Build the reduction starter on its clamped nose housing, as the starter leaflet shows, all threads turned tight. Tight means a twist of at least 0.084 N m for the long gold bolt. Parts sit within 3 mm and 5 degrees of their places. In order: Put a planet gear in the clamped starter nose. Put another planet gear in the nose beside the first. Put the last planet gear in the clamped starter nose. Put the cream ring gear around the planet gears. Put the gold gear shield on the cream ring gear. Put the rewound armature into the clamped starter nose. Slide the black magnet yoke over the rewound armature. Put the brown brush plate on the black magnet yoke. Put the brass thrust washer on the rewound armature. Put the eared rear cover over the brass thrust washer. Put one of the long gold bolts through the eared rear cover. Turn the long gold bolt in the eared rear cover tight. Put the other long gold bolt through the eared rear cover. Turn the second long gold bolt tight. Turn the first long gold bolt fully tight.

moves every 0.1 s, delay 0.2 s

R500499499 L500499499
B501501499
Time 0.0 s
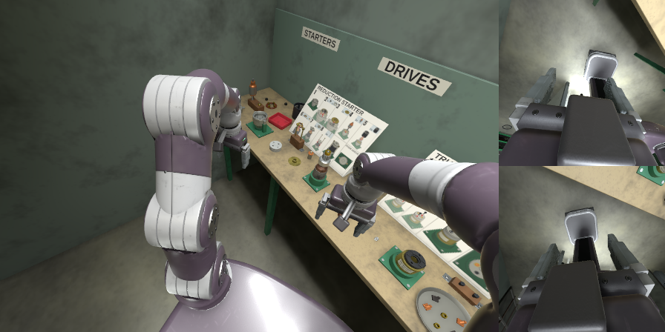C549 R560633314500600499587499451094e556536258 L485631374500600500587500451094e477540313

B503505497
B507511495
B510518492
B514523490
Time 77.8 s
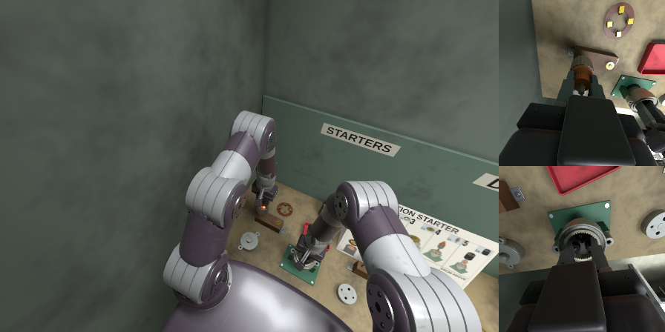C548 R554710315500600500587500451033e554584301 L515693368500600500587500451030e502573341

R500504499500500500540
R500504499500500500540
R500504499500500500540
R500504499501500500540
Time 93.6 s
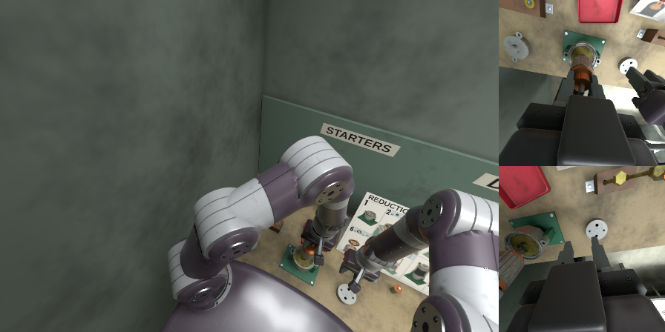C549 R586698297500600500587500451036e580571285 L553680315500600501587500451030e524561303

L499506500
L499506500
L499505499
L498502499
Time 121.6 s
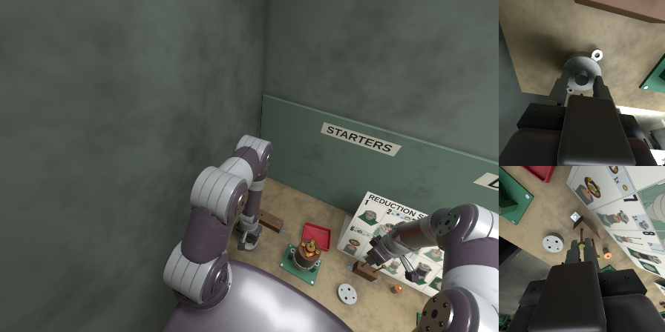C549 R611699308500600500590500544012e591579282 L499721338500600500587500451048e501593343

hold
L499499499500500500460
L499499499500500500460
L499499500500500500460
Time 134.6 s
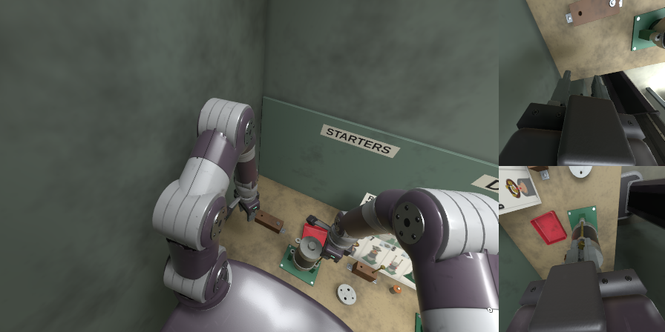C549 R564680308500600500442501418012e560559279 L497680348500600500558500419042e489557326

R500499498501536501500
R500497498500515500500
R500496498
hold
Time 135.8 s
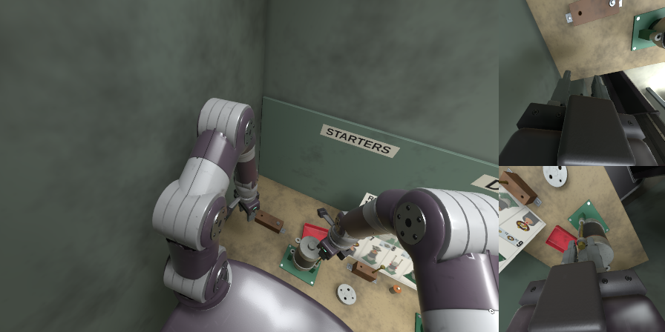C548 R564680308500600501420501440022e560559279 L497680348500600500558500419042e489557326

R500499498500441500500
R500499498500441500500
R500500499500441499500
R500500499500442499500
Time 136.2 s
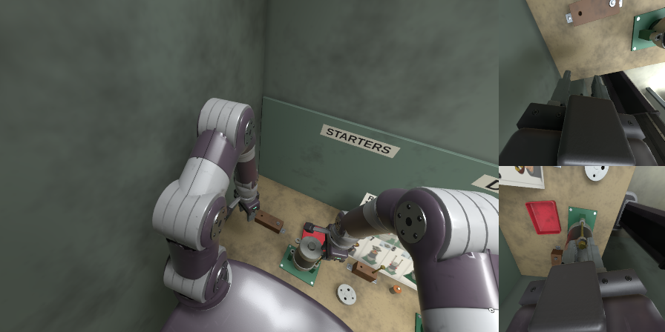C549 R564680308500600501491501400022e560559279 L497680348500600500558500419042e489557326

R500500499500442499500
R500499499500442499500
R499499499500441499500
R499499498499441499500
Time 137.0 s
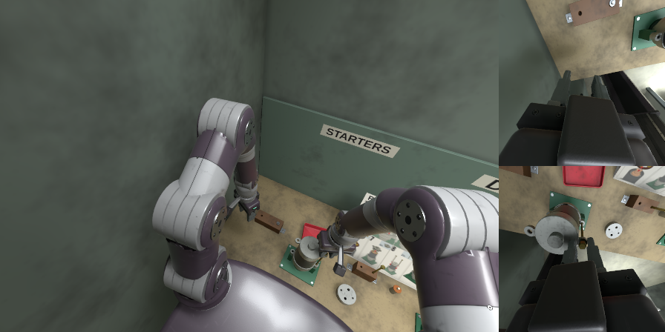C549 R564680308500600500600500501022e560559279 L497680348500600500558500419042e489557326

R500499499500441499500
R500499499500442499500
R500499499500446499500
R500499499500465500500
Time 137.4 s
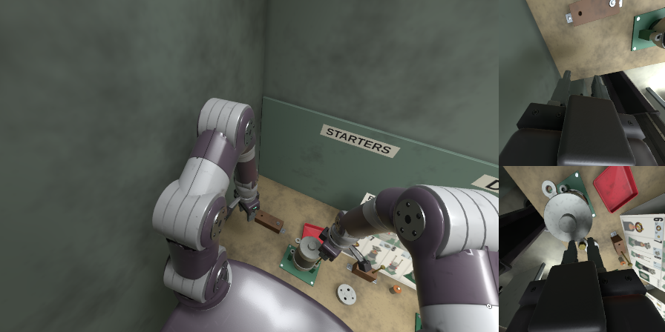C549 R564680308500600500566500575022e560559280 L497680348500600500558500419042e489557326

R500499499500486500500
hold
R500500499500500500478
hold
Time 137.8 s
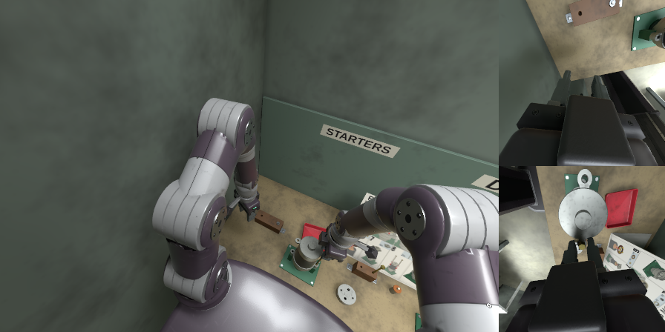C549 R564680308500600500529500596022e560558280 L497680348500600500558500419042e489557326

hold
R500499499
R500499499501504500500
R500499499501523500500
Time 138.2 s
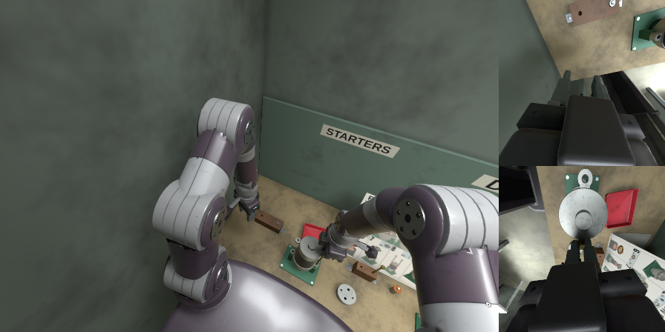C548 R564680309500600500529500596012e560559280 L497680348500600500558500419042e489557326

R500499499500545500500e499501497
R500499499500556501500e499502496 Le501499502
R500499499501558501500
R500499499501558501500
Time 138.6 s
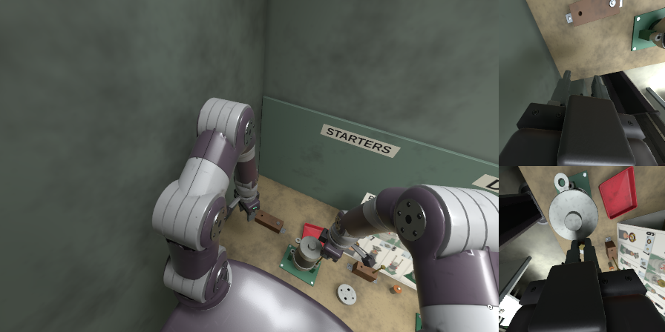C549 R564679308501600500566500575012e560558279 L497680348500600500558500419042e489556326

R500499499500558501500
R500499499500558501500
R499499499500559501500 L500499499
R499499499501559501500
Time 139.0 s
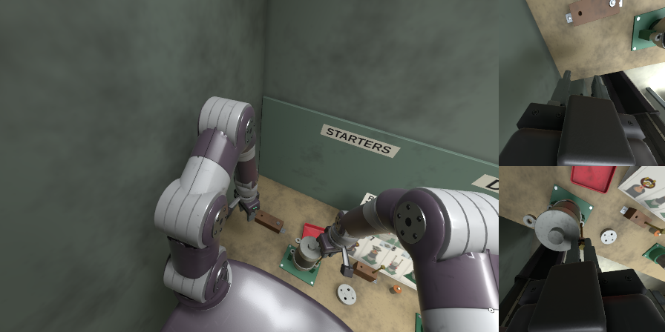C549 R564680308501600500600499502012e560559279 L497680348500600500558500419042e489557327

R499499499501558501500
R499499499501558501500
R499499499501558501500
R499499499501559502500
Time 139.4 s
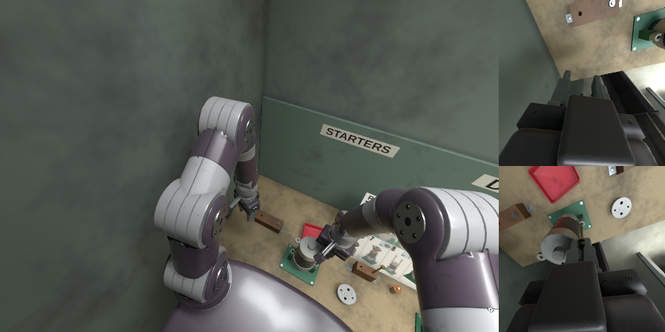C549 R564680308501600500568500427012e560559279 L497680348500600500558500419042e489557327

R499499499501559502500
R499499499501558501500
R499499499500558501500
R499499499500558501500
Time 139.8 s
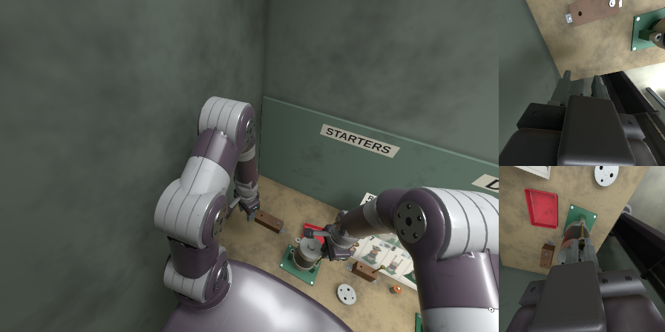C549 R564680308500600500491500400012e560559279 L497680348500600500558500419042e489557327

R499499499501558501500
R499499499501558501500
R499499500501555501500
R499499500500536500500
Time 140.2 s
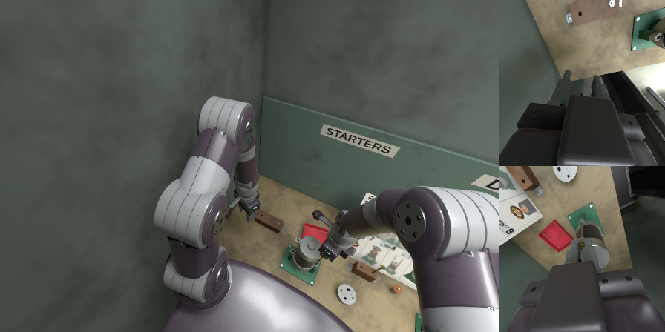C549 R564680308500600500421501439012e560559279 L497680348500600500558500419042e489557327

R499499500500514500500
hold
hold
R499499500501499500510
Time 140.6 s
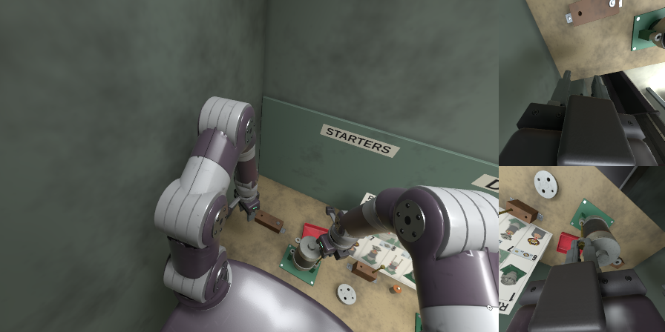C548 R564680308500600500403500478012e560559280 L497680348500600500558500419042e489557327

hold
R499499498500496500500
R500499498500477500500
R500499498500455500500
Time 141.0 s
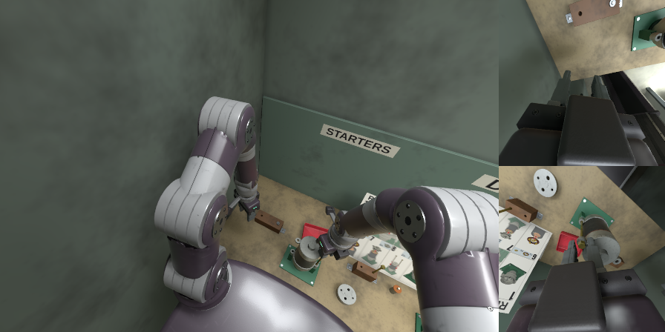C549 R564680309501600501403501477022e560559279 L497680348500600500558500419042e489557327

R500499499500444499500
R500500499500442499500
R500500499500441499500
R500499499499441499500
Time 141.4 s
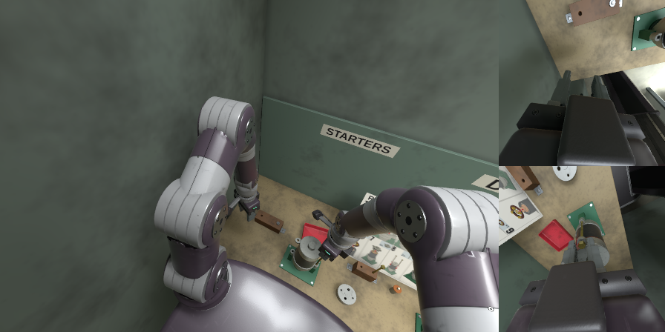C549 R564679309500600501434501425022e560558279 L497680348500600500558500419042e489557327

R500499499500442499500
R500499499500442499500
R500499498500441499500
R500499499500441499500
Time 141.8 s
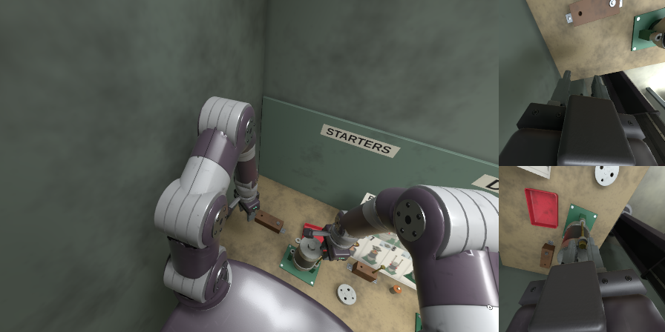C549 R564680308500600501512501401022e560558279 L497680348500600500558500419042e489557327

R500500499500442499500
R500500499499442499500e500502499
R500499499499441499500
R500499499500441499500
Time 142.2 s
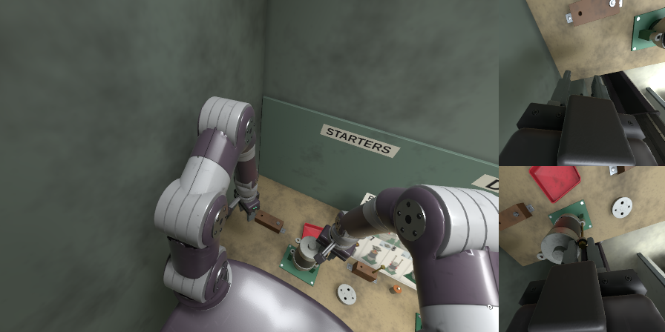C549 R564680308500600501582500443022e560558279 L497680348500600500558500419042e489557327

R500499498500442499500
R500500498500442499500
R500499499500441499500
R500499499500441499500
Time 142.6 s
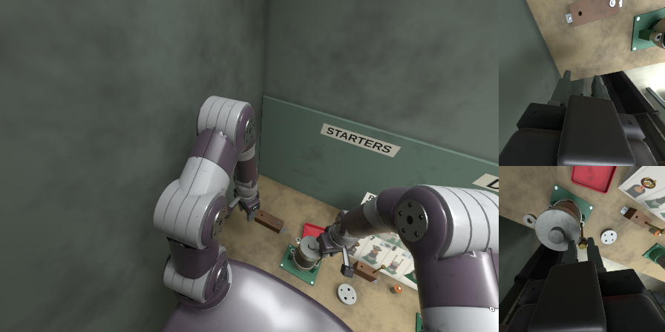C549 R564679308500600501597499522022e560558279 L497679348500600500558500419042e489556326

R500500499499442499500
R500500499500446499500
R500499499500465499500
R500499498500486500500
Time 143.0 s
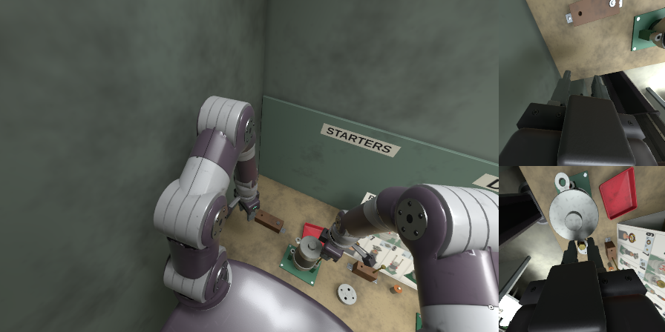C549 R564679308500600500549500587022e560558279 L497679348500600500558500419042e489556326

hold
R500499499500500500478
hold
hold
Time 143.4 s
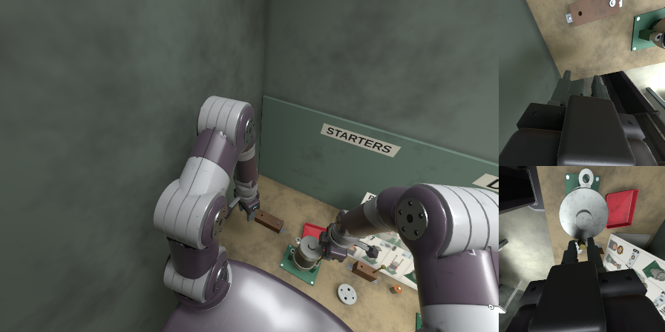C549 R564679308500600500529500596022e560558279 L497679348500600500558500419042e489556326

hold
R500499499500504500500
R500499499501523500500
R500500499501544500500
R500500499500556501500
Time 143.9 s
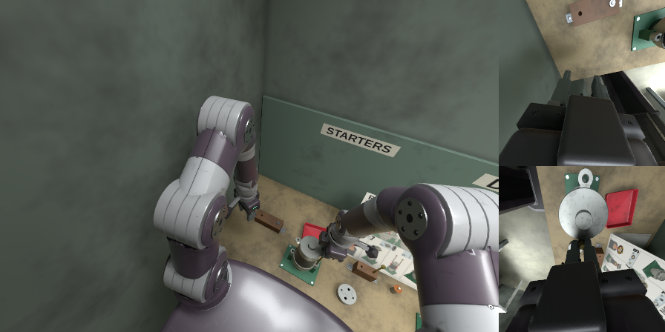C549 R564679308500600500530500595012e560558280 L497679348500600500558500419042e489556326

R500499499500558501500
R500500499501558501500
R500500499501558501500
R499500499501559501500
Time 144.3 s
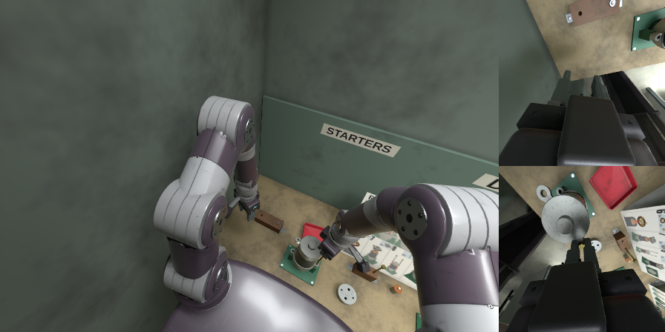C549 R564679308501600500585499552012e560558280 L497679348500600500558500419042e489556326

R499500499500559501500
R499500499500558502500
R499499499501558501500
R499499499501558501500
